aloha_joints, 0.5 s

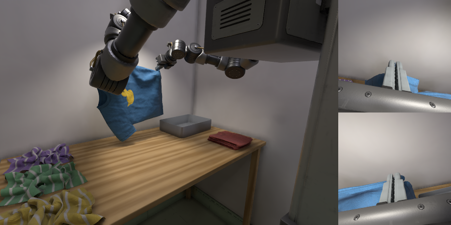R joints 60 9 -58 84 -11 -68 64, 755 -13 444, 90 12 -42, 14 -99 0, 3. L joints 45 16 -15 106 -23 -85 46, 720 260 521, 90 12 -42, 14 -99 0, 3. Torso joints 945. Base. Camera -194 462 391, 84 -50 -21, -51 -86 2
[0.787, 0.271, -0.265, 1.854, -0.408, -1.476, 0.807, 0.03, 1.039, 0.150, -1.004, 1.470, -0.184, -1.183, 1.124, 0.03, 0.945, 0.000, 0.000, 0.000]

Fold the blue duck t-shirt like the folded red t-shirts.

[0.652, 0.305, -0.296, 2.036, -0.386, -1.545, 0.841, 0.00, 0.976, 0.234, -1.126, 1.652, -0.074, -1.268, 1.148, 0.01, 0.945, 0.000, 0.000, 0.000]
